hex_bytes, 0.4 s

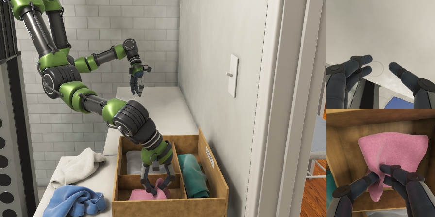R -12 540 852, 0 100 0, -100 0 -7, 0, tips 0 -10 144, 12 7 145, -12 8 146. L -126 484 1667, 2 100 -3, 48 -4 -88, 29, tips 0 24 145, 12 -23 146, -12 -23 147. Base. Camera 602, 0 32 95, 100 -1 0

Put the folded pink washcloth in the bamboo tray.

7FF7CD898800800800FFF800800800800800800800800800800800800800800800C3E800800800800800800800800800800800800
